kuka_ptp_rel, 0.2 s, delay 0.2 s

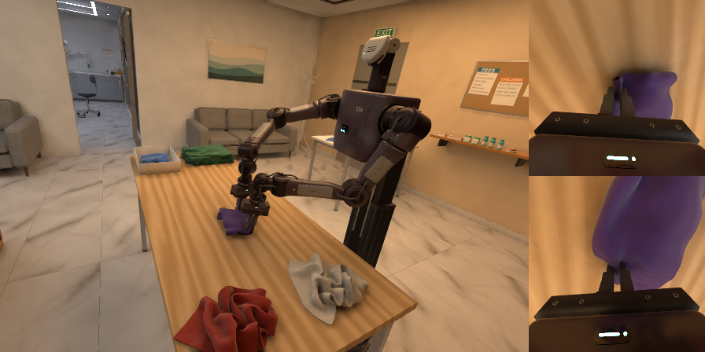R joints 72 27 -103 70 -57 -11 21, 542 -145 826, 11 5 -99, 92 37 12, 9. L joints 19 -8 -27 70 3 -83 104, 532 10 825, 13 -2 -99, 97 -18 13, 10. Torso joints 823. Base. Camera 829 886 1423, -33 -87 -36, -94 31 11

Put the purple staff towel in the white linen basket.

R: PTP_REL {A1 1.86, A2 1.39, A3 1.84, A4 2.65, A5 -2.37, A6 -0.92, A7 3.18}
R: GRIP(4.4)
L: PTP_REL {A1 0.14, A2 0.89, A3 -1.07, A4 4.23, A5 1.98, A6 -2.93, A7 1.36}
L: GRIP(5.2)
SET_base({forward 0.3, left 0.3, turn_left 0.02})
